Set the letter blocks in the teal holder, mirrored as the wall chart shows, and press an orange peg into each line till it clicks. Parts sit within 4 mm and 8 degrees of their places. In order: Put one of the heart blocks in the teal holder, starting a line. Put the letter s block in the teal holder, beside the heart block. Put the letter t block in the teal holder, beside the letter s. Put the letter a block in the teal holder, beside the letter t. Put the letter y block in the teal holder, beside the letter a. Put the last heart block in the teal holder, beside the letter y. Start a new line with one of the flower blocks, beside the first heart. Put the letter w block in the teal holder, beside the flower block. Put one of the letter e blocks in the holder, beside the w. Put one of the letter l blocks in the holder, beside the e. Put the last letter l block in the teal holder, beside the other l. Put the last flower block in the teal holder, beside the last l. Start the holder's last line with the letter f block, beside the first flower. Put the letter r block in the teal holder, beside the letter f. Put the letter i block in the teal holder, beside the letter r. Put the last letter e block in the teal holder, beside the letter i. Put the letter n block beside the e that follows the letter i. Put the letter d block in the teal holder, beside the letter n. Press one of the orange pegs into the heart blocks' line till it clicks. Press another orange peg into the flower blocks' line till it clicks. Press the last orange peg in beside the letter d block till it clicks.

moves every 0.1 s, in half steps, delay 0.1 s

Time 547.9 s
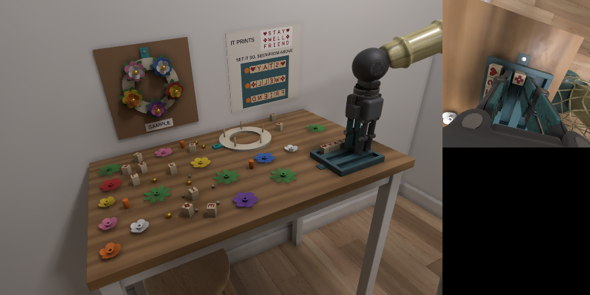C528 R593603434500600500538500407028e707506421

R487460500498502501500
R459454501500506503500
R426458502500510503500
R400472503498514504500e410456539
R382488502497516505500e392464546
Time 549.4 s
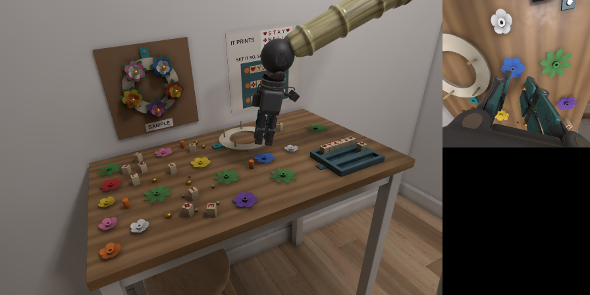C528 R517592437481598502489500401028e636488437

R380496506504530515500e401492494
R379498505504530515500e399492488
R380498504504530515500e396492482
R379496505506530513500e395494478
R380496506506530513500e392496473
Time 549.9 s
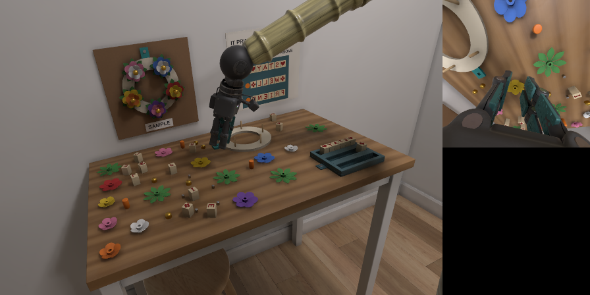C528 R481591438471595513460500409028e607487434

R380498506507528512500e392498468
R382498505507528512500e391504463
R380498504507528512500e390508459
R383496504509526511500e392514455
R386498504508522509500e395520452
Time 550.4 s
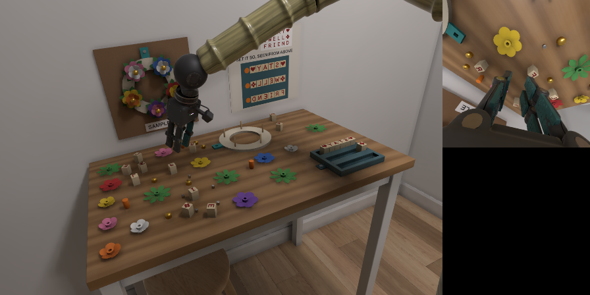C528 R452590439468591524440500420028e578489423

R399502504506520508500e406522453
R413502505508520506500e416522456
R430506504508518506500e431522461
R447512502508516506500e447520468
R470516504507512505500e465512477
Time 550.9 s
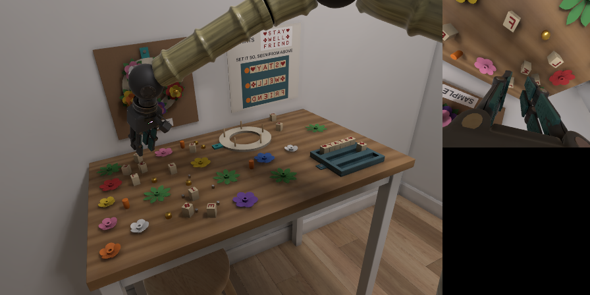C528 R428592439468588535426500432028e557496412

R487516503504510505500
R497512503
R501506502
hold
R501500502
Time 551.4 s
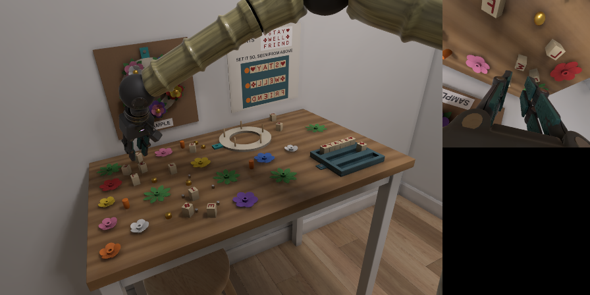C528 R425595439468587538423500437028e554497411

R500500500
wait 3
R501500502
hold
hold
R502500499
hold
hold
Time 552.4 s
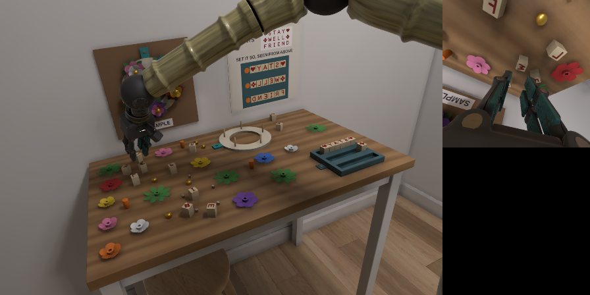C528 R426595439468587538423500437028e554497411

R502508499
R502520496502502499500
R502528496
R499528498
R500522500
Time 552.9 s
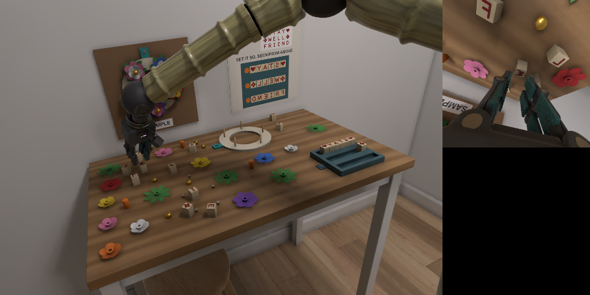C528 R426600439469587539422500437028e552499410

R500514500e501512504
R500506500
hold
hold
hold
R500500500498500501483
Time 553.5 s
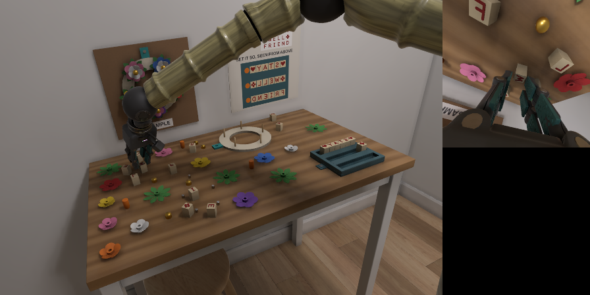C528 R426602439469587539422500437028e552500410

hold
R502500499500500500500
hold
R500492500
R500472500
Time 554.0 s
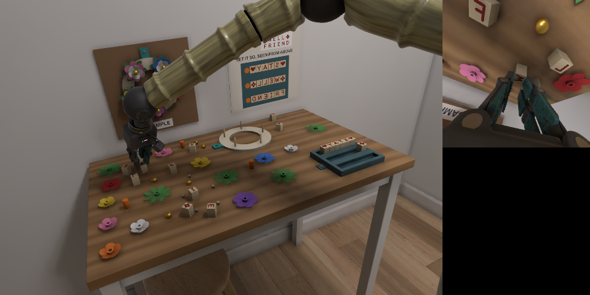C528 R426601439469587539422500437019e553500411

R508450501500498500500
R530434498500496500500e540452511
R560440497500492500500e565442524
R594462497500486500500e589438535
R618482498499482498500e608440542
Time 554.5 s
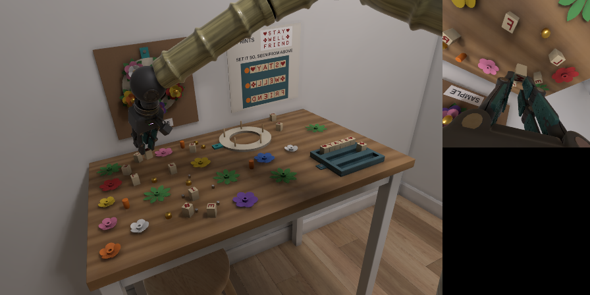C528 R438588439466586538426500433019e566486415

R628494497499480498500e617450543
R627498496499480498500e619460539
R628502494499476498500e623470538
R628502494499474498500e629476535
R628500494499472498500e632484533
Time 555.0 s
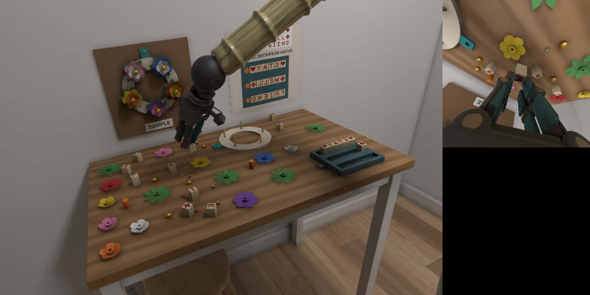C528 R472587438459586530442500419019e598475425

R630502493497470497500e638492531
R628502494499468498500e638500525
R628502494499468498500e644508520
R628502494499466498500e649516513
R627502493499466498500e650524507
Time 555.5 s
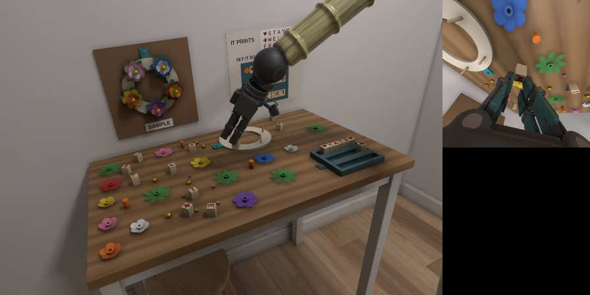C528 R506587436452586517467500405019e637475431

R630502493499466498500e656534502
R628500494499466498500e658546495
R630502493499468498500e662558487
R630504493499468498500e659570479
R627502493499468498500e656576468
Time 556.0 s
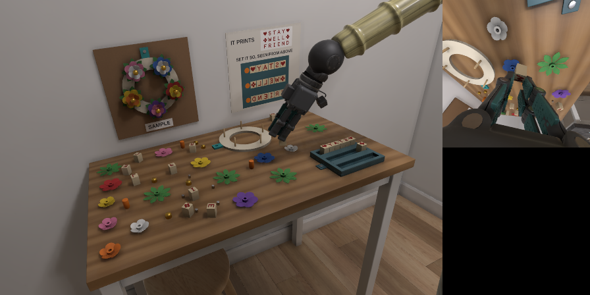C528 R541588435449586502497500400019e680488429

R628502494500468497500e650582458
R628500494500470497500e647588448
R625502494499472498500
R613502494499476498500
R597504494499478498500
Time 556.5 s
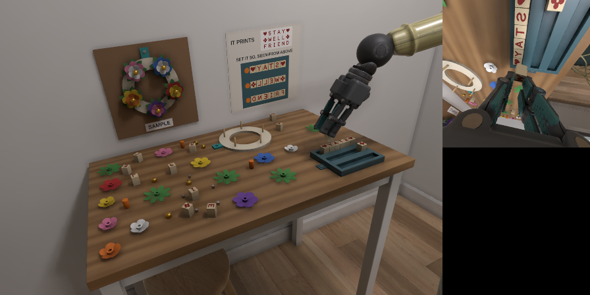C528 R574588433450586489522501403019e717511414

R581506494500478497500
R564506496500480497500
R543508498499486498500
R524508498499490498500
R510510499
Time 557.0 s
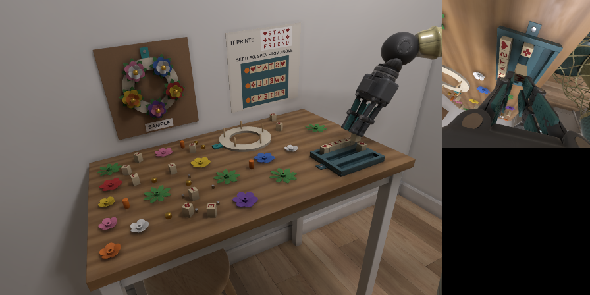C528 R590589433453586482537500407019e730523405

R502510499
R500508500
R500504500
R500504500
hold
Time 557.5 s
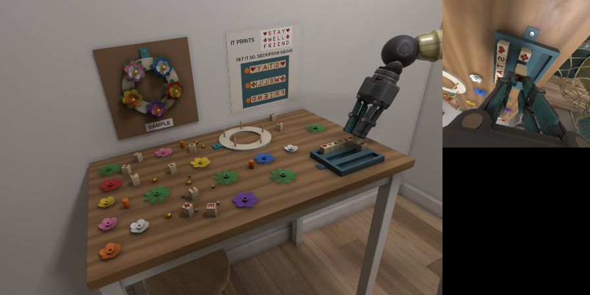C528 R590591433453586481537500407019e730523406

hold
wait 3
R496500498
hold
hold
hold
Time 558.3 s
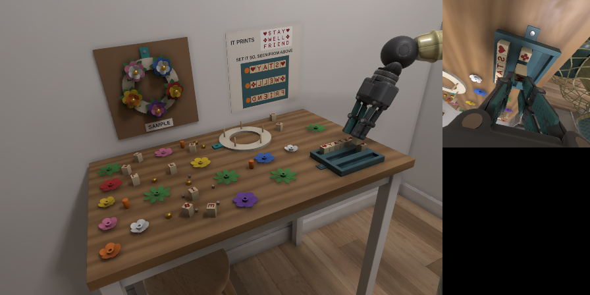C528 R590592433453586481537500407019e729523406

R497512497499498498500
R496526498
R496532498
R499528498
R503522500
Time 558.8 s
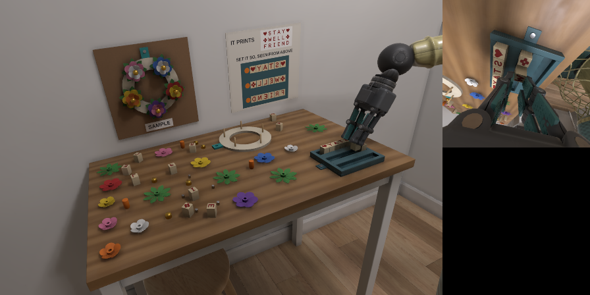C528 R589598432454587480538499408019e727522408

R504518502
R503514500
R502508499
R500504500
hold
hold
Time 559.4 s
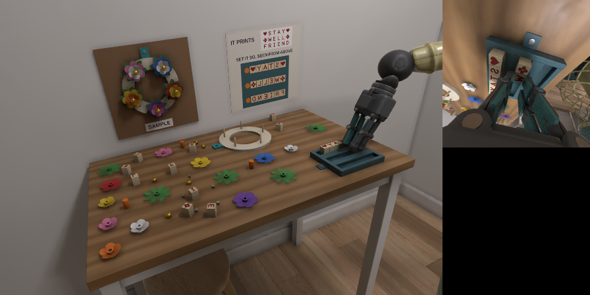C528 R590600433454587480538499408019e728523408

R500500500
hold
hold
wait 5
R499500498500500500512
hold
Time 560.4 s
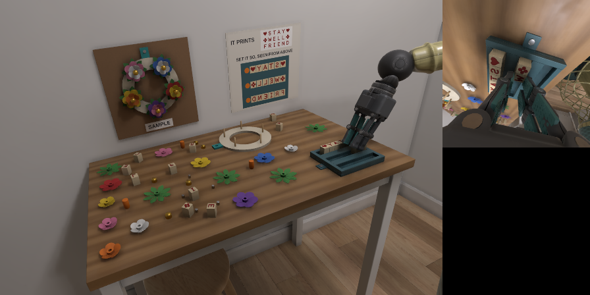C528 R590601433454587480538499408029e728523408

hold
hold
R500494500
R499478498
R491460495502498499500
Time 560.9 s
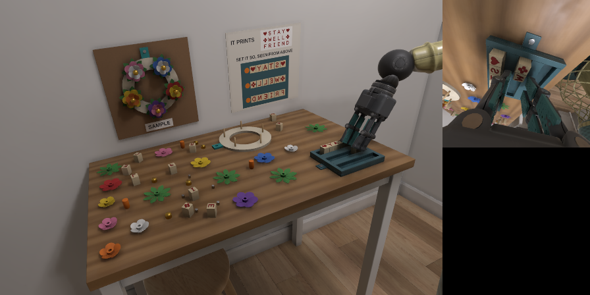C528 R590598432454587480538499408031e728523407

R466452481503494497500
R439456468503488495500
R413472455504484492500
R399488449504482492500e385408568
R397498446505478491500e369420568
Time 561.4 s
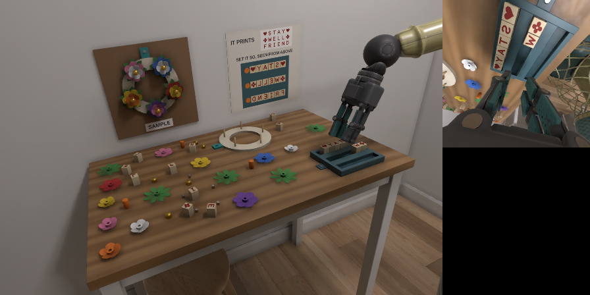C528 R573590424461590478548500412031e709505419

R397500446506476492500e361428562
R397502446506474492500e352434554
R397502446508474491500e349442543
R397502446509472489500e344450535
R396502444509470489500e340456527
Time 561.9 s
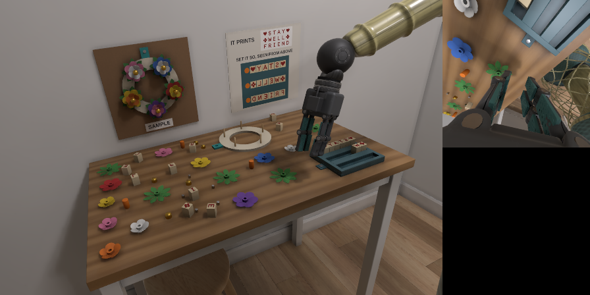C528 R545590409476594477568500427031e668487432

R392502442511468491500e334460517
R390504441512468493500e332466505
R389502439514468491500e333472494
R390502441514468491500e338480484
R392502442513468494500e346486475
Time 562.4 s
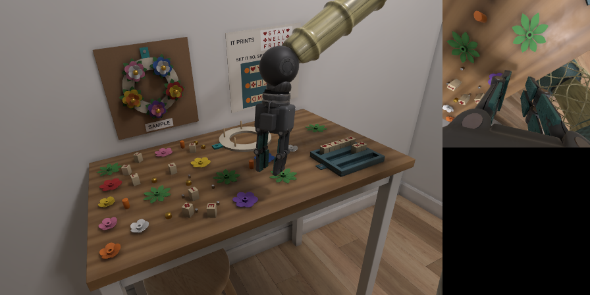C528 R516591393491598483587499450031e623478432

R390502443515468496500e352490467
R397504446515470496500e364496462
R405506449513472497500e379498461
R419506456512476498500e398500463
R436512467510478499500e421504467
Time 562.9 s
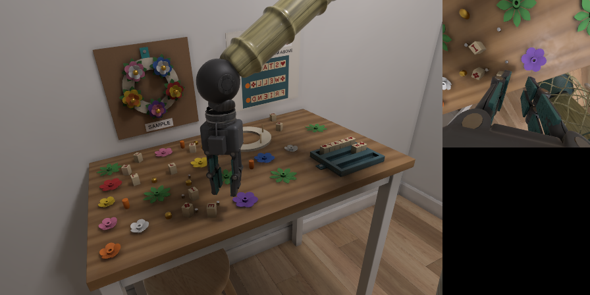C528 R489593378499600494597499476031e587477422

R454516476508482501500e441506474
R473518486508486501500e459506482
R489516493506490500500
R499512498503494500500
R500508500
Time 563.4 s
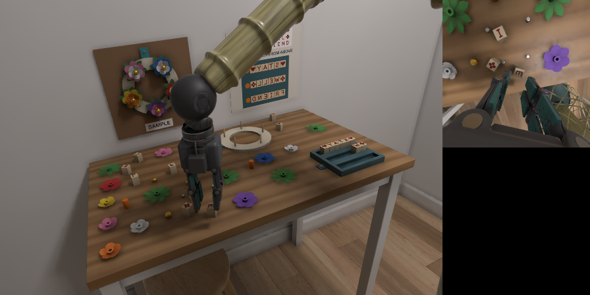C528 R483597375500600500599500488031e577479418

hold
hold
hold
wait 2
R501510502
R501522502
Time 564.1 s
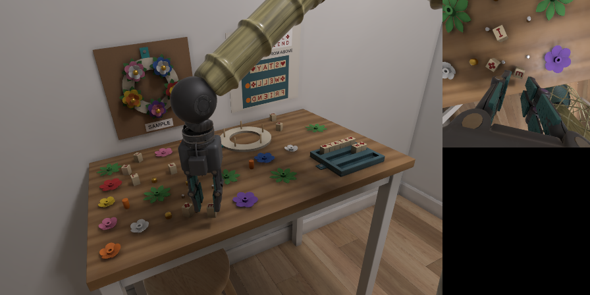C528 R482597375500600500599500488031e577479418

R500530500
R500530500
R502522499
R500514500
hold
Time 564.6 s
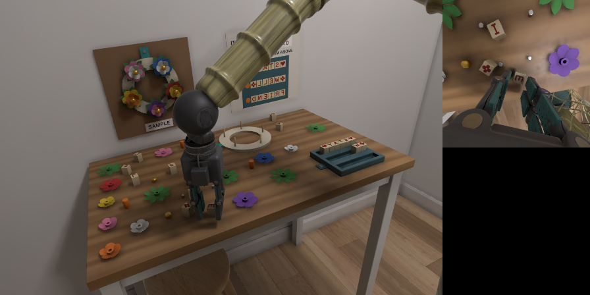C528 R483604375500600500599500488031e574482418

hold
hold
R502500499500500500480
hold
hold
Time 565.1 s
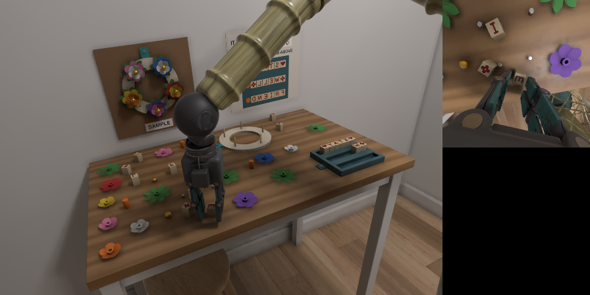C528 R483605375500600500599500488019e574482418

hold
hold
hold
R500488500
R500468500e514490501
R508448504500502500500e529478504
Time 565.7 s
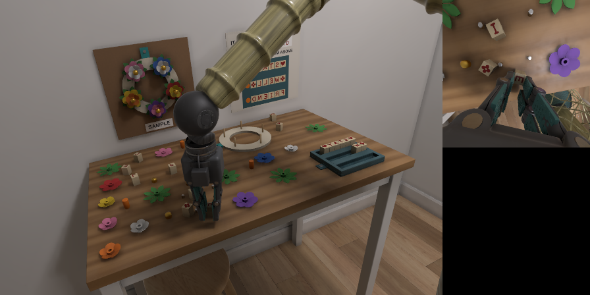C528 R483602375500600500599500488019e576481418

R526438512500506500500e546466505
R553446526500512500500e570462512
R583466543500516500500e590466521
R602484553499520498500e603472526
R607494556499524498500e606478524
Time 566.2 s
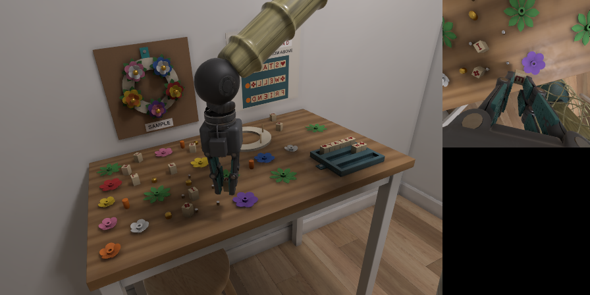C528 R499590384499600500597501476019e596472422

R606500555499526498500e605482519
R607500556500528497500e607484515
R606500558502530499500e607486509
R607502556502534499500e610490507
R607500556500536497500e612492503
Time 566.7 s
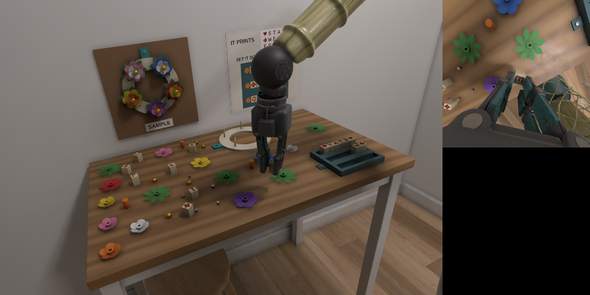C528 R531590400499600500585501448019e626468426

R606500558500534497500e612494497
R606500558500534497500e613500494
R607500559500536497500e617504490
R605500560502534499500e618508485
R607500559502532499500e620514481
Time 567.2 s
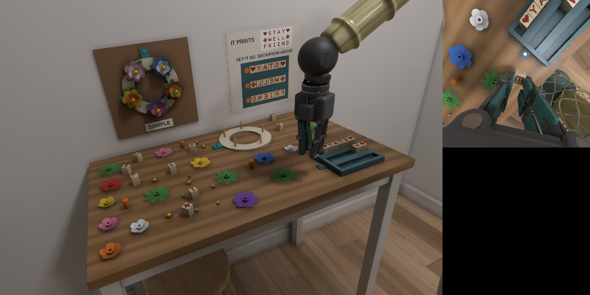C528 R557591415499600500567500425019e659469425

R600500554500532497500e610516478
R591502549500530497500e597518479
R576504544500526497500e580518480
R562506537502522499500e560514481
R546510527502520499500e539512488
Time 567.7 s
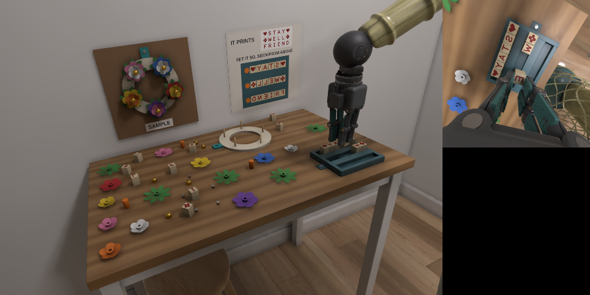C528 R579591427499600500545500411019e684475419

R528510518500516497500e522508495
R513512510500512497500
R504510505
R500506500
hold
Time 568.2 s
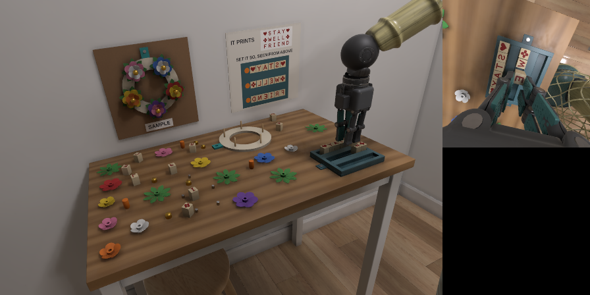C528 R583594430500600500537500407019e687476419

hold
hold
R499512498
R499524498500498497500
R497530500
R497528500500500500500
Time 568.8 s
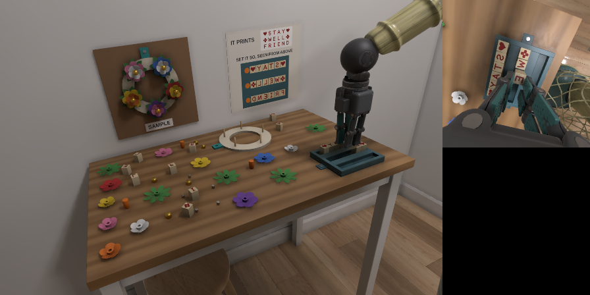C528 R583598430501600500538499408019e683476421

R503524500
R507518502e505514506
R504512502
R500508500
hold
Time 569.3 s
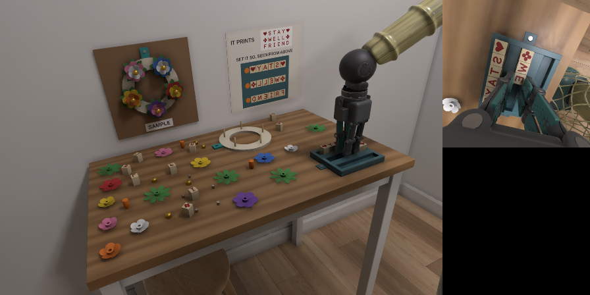C528 R584603430501600500538499408019e683479422

hold
hold
R500502500500500500512
hold
hold
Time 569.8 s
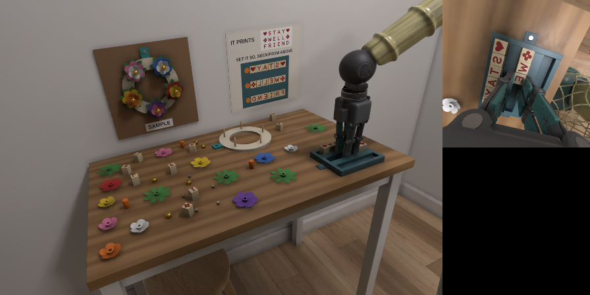C528 R584603430501600500538500408029e683479422

hold
R499494498
R499478498501502502500
R493460498500506503500
R466452497498514501500e484476493
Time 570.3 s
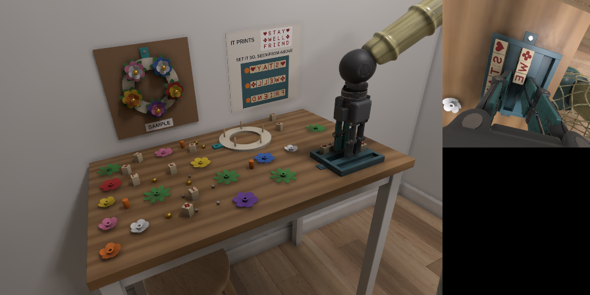C528 R584600430500600500537500407031e685477421

R432456500500524500500e440466506
R399470501502534499500e395460518
R381486498500540500500e369462521
R375496498500546500500e358468517
R374500499498552501500e360476510
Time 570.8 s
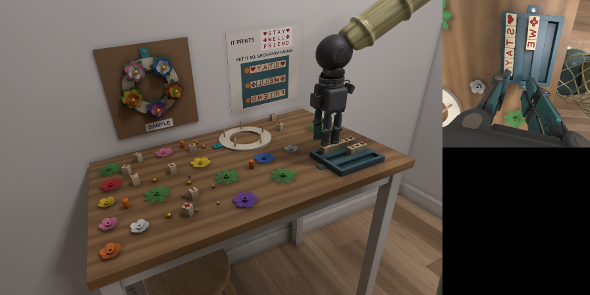C528 R561592430500600500509500400031e656467424

R375500500500558503500e365480504
R376500502501562502500e367482497
R376500502501566502500e368486488
R379500502501568502500e374490483
R381500501501572502500e376492476
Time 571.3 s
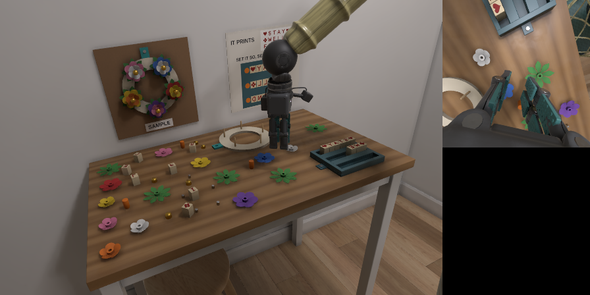C528 R524592430501600500448501414031e620463422

R382500500500574503500
R385500500500576503500
R383498501501578502500e383500460
R384500498501578502500e386508457
R387502496501576502500e391512453
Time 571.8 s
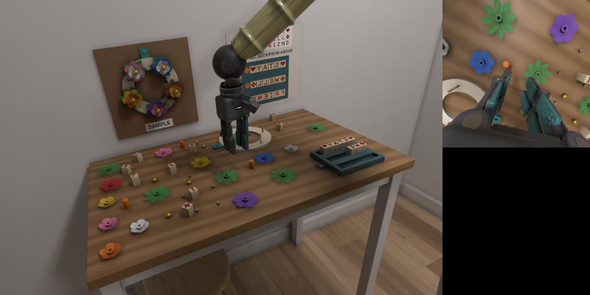C528 R492592429501600500405500469031e587463412

R388500494501576502500e392516449
R387498493501574502500e395522450
R386500491501572502500e397530448
R384502490501570502500e400536446
R386500489503566500500e404544448
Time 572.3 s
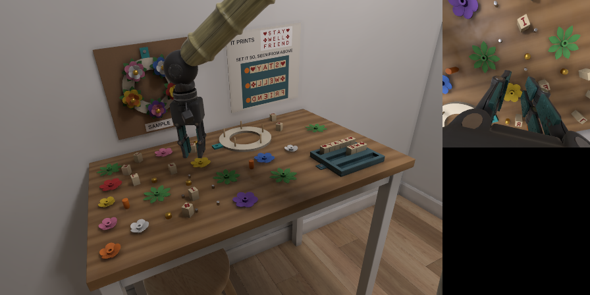C528 R465592427500600499405501530031e559471398

R389500489503562500500
R394502489501558502500
R407504489501552502500e439566480
R424508490501546502500e463568505
R444514495501542502500e471558503
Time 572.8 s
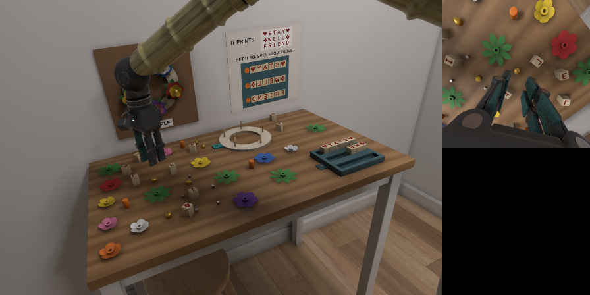C528 R437593423501600500434501575031e540487390

R463518497501534502500e481542503
R481518495501526502500e494528508
R494514500501514502500e499514508
R500510503e501506504
Re503502503
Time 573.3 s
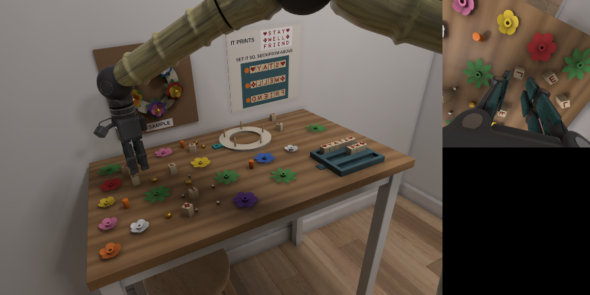C528 R430597423500600500453500588031e537495391

hold
hold
hold
hold
hold
R499508498
